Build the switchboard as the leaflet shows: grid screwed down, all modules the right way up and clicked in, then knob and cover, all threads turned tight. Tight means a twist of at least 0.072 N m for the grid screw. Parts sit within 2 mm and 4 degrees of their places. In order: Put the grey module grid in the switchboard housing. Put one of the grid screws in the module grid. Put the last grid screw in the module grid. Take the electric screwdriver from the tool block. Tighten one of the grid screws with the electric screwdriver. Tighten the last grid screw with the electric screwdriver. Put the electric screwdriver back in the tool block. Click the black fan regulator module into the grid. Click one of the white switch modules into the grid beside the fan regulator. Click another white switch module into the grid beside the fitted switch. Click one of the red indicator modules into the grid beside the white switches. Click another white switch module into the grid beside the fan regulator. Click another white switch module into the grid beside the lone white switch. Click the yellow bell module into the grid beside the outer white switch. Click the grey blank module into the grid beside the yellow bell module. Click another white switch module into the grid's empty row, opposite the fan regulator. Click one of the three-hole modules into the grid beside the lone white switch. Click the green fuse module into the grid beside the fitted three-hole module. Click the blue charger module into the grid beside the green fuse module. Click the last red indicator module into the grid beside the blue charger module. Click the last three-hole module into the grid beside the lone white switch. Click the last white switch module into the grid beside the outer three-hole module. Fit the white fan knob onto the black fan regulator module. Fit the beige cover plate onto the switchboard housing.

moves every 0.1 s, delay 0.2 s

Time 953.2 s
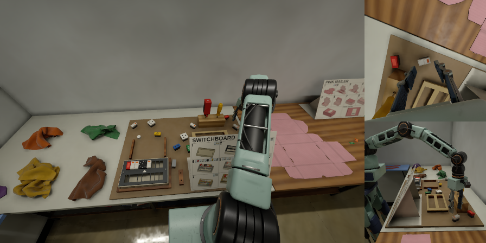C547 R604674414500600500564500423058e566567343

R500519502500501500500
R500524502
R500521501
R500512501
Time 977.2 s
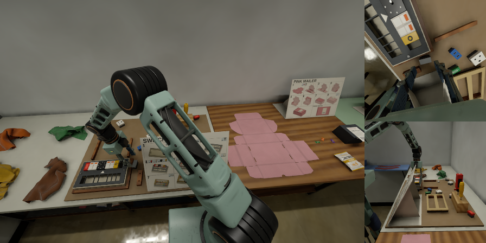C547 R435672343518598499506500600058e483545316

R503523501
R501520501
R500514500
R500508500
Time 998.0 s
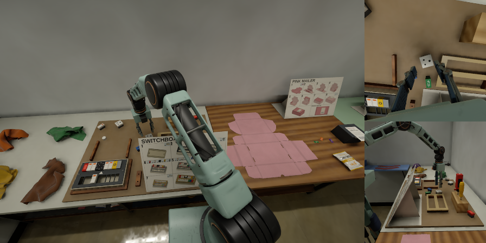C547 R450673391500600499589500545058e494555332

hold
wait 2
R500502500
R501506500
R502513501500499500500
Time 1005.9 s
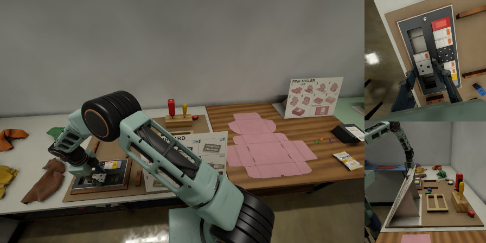C547 R400678321500600500492500600053e468554306

R504485505500499500500
R511481515500497500505
R522486530500495500500
R531493542500493500500
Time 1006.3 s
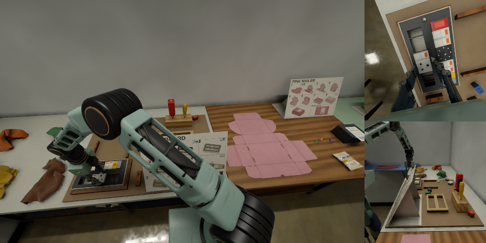C547 R400676322500600500492500600053e470552307

R534497548500492500500
R537498549500492499500
R541499546500493499500
R544499540500495500500
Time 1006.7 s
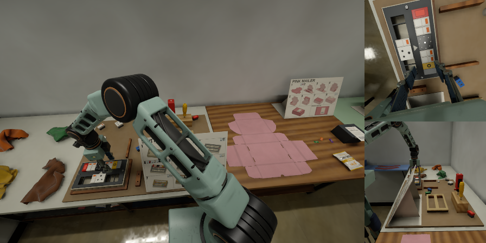C547 R411671336499600500484500599058e479548315

R549498534500497500500
R553498529
R557498527
R553499524
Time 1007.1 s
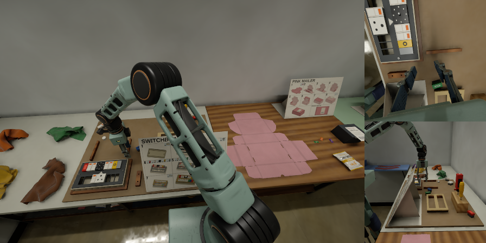C547 R432670357499600500474500597058e493544324

R542502519
R529505513
R515504507
R505502502
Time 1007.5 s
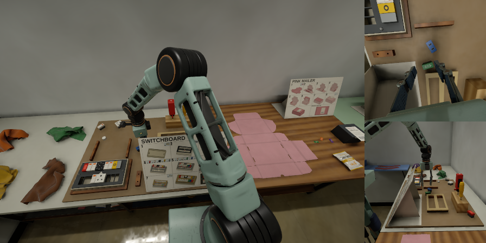C547 R454670367499600500474499596058e506539328

R501501500
hold
hold
hold
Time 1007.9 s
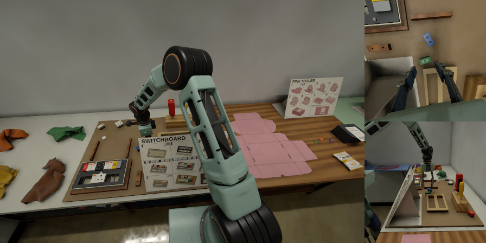C547 R459671369500600500474500596058e508539329

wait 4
R500501500
hold
R500503500
R499505501
R499504501
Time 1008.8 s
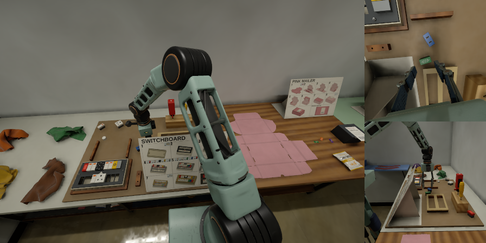C547 R459671369500600500474500597058e508540329

hold
R500501500
hold
hold
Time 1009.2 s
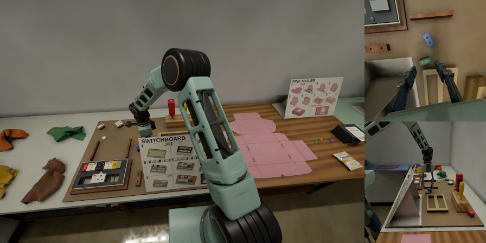C547 R458673369500600500474500597058e508541330

hold
hold
R500502500
R500505500499499500500
R500513501499497500500
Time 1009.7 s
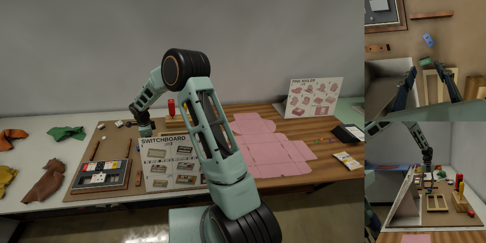C547 R458673369500600500474500597058e507541330

R500520501500496500500
R500522500
R500519500500499500500
R500513500
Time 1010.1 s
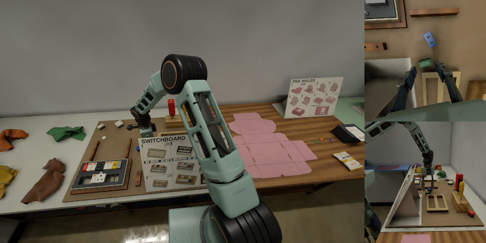C547 R458678369500600499470501595058e506545332

R499507501
hold
hold
R500500499500500500476
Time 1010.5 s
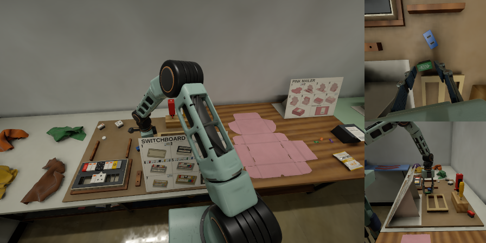C547 R458685369500600499469501595058e505549334

hold
hold
hold
hold
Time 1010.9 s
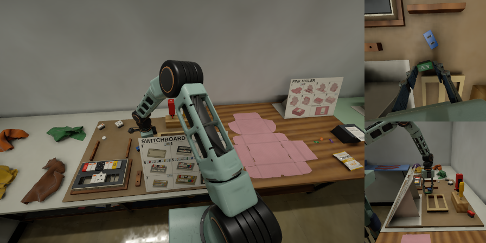C547 R458685369500600499469501595050e505549334

hold
hold
hold
R500498500
R500494500
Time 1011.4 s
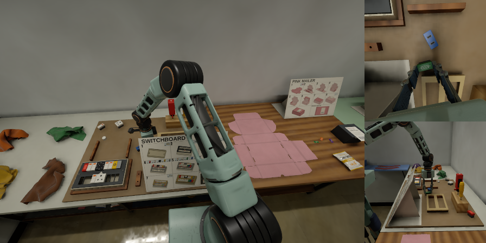C547 R458685369500600499469501595043e505549334

R497485500
R491478498
R476478496
R461482492
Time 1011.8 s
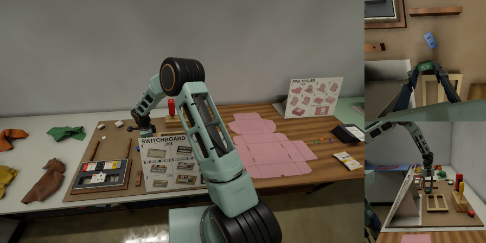C547 R457680369500600499469500595043e505547333

R451487488
R448489484500501500500
R455490475501503500500
R463490464501505501500
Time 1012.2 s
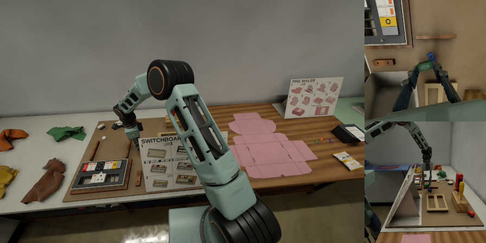C547 R439673365500600499470501595043e498546329

R468489454500507501500
R472489449500508501500
R474490447500509500500
R474490448499509500500
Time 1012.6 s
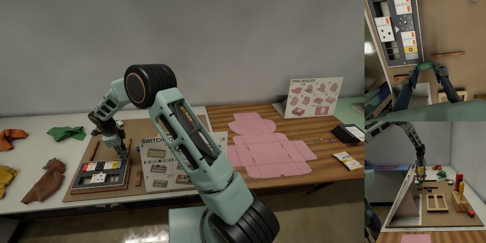C547 R423668348500600500478500598043e488545321

R477495455499507500500
R480502461499506500500
R488511475500504500500
R494518489
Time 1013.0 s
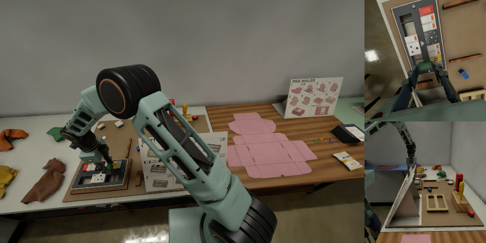C547 R414665329500600500489500599043e480541309

R498515497
R500507500
hold
hold
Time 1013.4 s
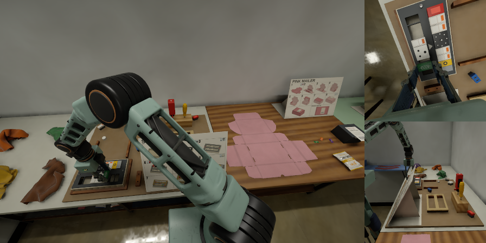C547 R410671322500600499493501600043e476544307

hold
R500501500
hold
R500500500
hold
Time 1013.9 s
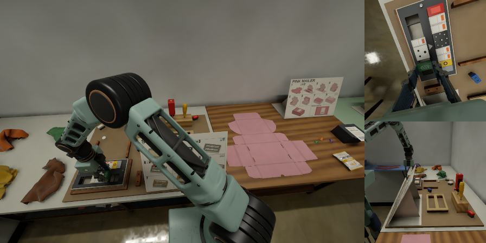C547 R410671322500600499493501600043e476544307

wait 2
R499502500
R497504500
R497505500
R498505499
R499505499
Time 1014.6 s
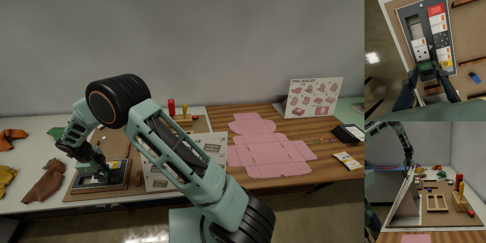C547 R409672322500600499493501600043e475545307

R500506500
R500506500
R500505500
R501505500
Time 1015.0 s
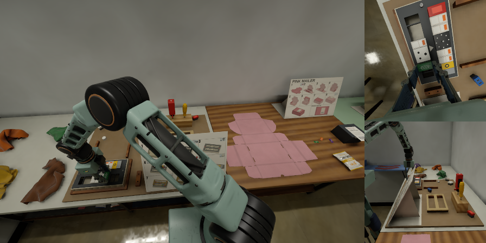C547 R409674322500600499493501600043e474547307

R501507500
R501508500
R500509500
R500508500
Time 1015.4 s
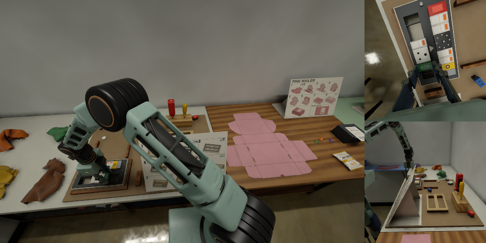C547 R409676322500600500493500600043e473548307

R501509500
R501511500
R501513500
R500497500
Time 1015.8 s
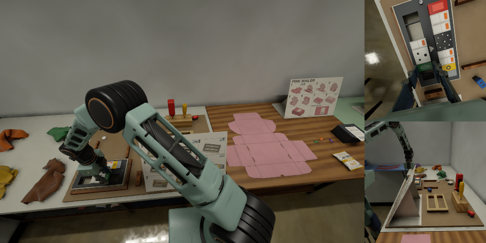C547 R408678322500600500493500600043e472549308

R500497500
hold
hold
hold
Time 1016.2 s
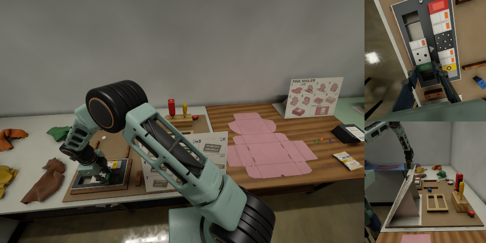C547 R409678322500600499493501600043e473549307

hold
R500500500
hold
hold
hold
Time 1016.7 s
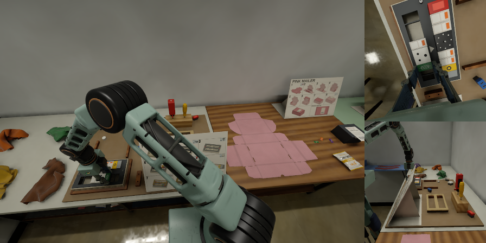C547 R409679322500600499493501600043e473549308

R500499500500500500510
hold
hold
hold
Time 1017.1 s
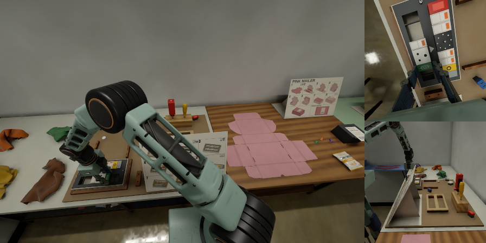C547 R409678322500600499493501600050e473549308

hold
R500497500
R501491502500502500500
R503483505500504500500
R507481514500510500505
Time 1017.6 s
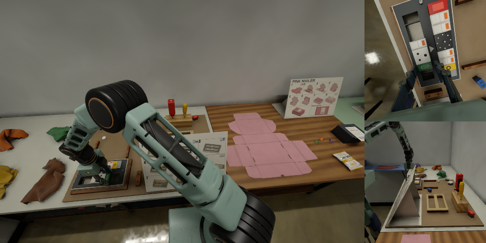C547 R409677322500600499493501600053e473549307

R514485530500522500500
R520492545500532500500
R522495553500537500500
R524497555500539500500
